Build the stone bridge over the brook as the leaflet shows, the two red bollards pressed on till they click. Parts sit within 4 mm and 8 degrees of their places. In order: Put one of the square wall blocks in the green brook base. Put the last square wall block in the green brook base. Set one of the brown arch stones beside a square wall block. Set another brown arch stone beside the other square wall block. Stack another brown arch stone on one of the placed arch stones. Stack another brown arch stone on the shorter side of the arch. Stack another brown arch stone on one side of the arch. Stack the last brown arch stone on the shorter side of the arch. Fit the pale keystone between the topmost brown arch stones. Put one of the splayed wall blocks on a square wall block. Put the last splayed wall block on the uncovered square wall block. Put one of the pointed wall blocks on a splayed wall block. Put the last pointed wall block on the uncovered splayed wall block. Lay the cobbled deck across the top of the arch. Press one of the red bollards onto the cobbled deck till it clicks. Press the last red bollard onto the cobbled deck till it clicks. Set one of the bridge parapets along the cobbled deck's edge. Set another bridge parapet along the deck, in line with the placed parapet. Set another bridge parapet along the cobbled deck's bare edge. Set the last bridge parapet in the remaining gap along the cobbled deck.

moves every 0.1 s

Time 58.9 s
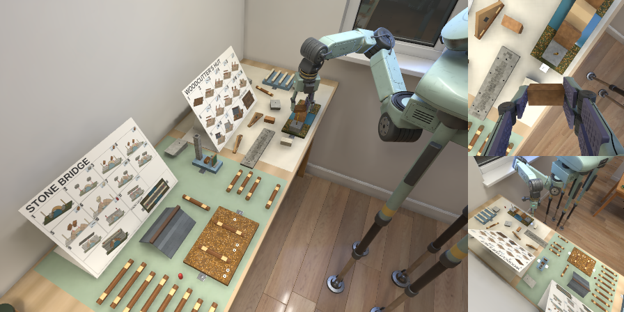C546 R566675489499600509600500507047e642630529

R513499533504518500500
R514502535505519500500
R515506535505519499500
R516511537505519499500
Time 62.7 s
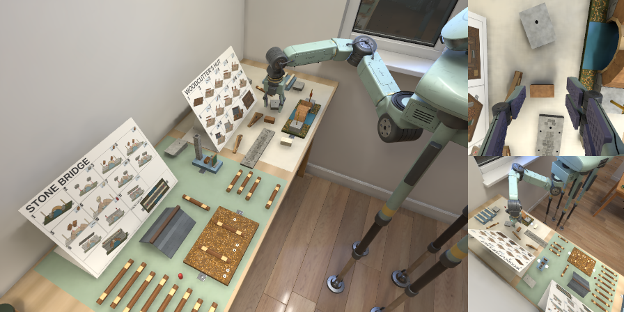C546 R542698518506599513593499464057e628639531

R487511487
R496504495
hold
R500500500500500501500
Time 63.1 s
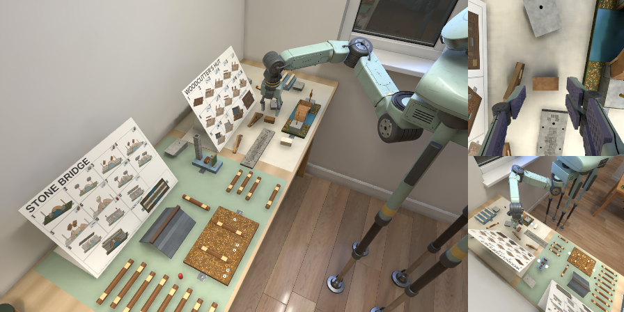C546 R540700516506599513593499464057e624640530

R500501500
R500509500
R501517501
R500522501
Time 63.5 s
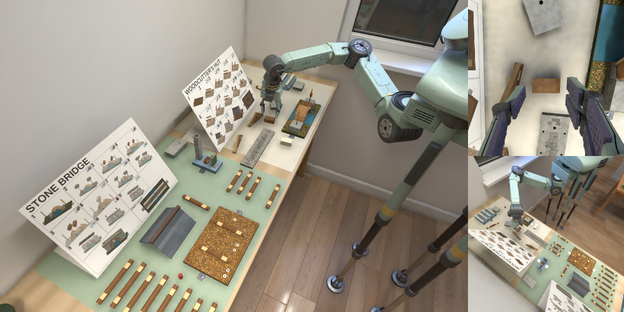C546 R540705516505599513593500464057e625641531

R500523500
R500521500
R501518500500500500481
R500511500
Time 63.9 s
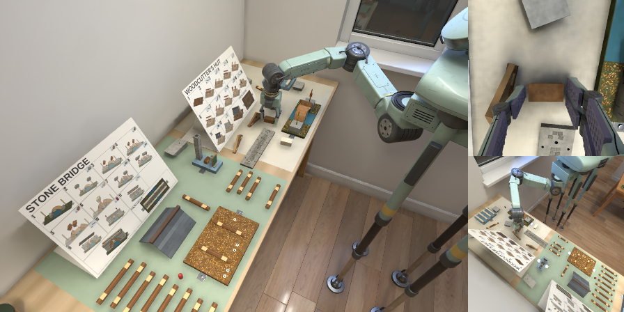C546 R540713516505599513593500464055e624645532

R500505500
hold
hold
hold
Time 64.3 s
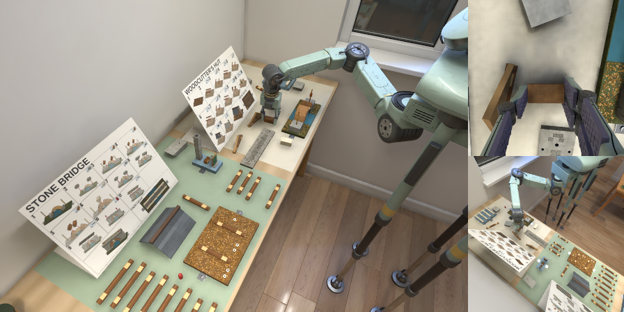C546 R540714516505599513593500464047e624646532

hold
R502484500499501501500
R505466501497501501500e510491500
R513454504495501502500
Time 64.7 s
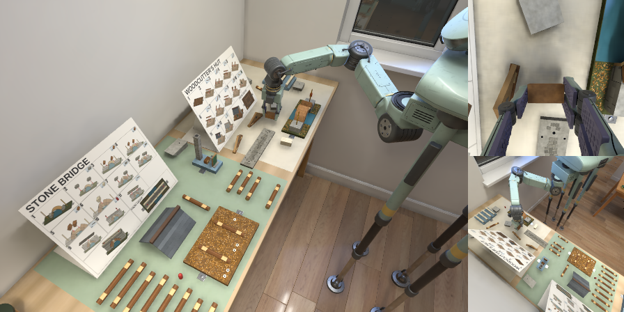C546 R542705516504599510593500463047e626644532

R522454507493502503500
R532458510491503504500
R541465511490503504500
R547476513489503504500
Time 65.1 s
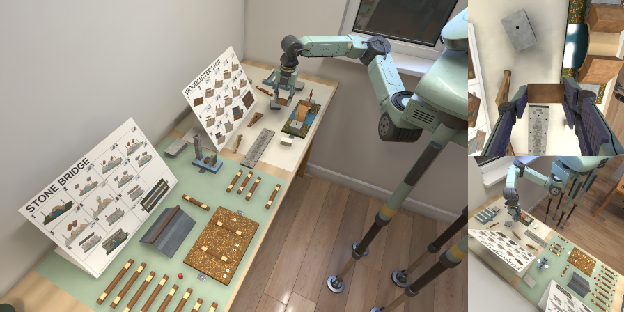C546 R556688520498600498591501460047e643640533

R551485515489503504500
R553495516489503503500
R552503515490503503500e556523496
R543512512493502502500e546527496
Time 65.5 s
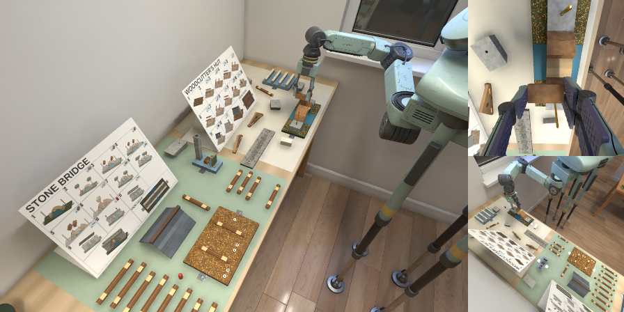C546 R577687526491598484589501455047e668646533

R531517509495501502500e534522495
R517513505e517513497
Re505505499
hold
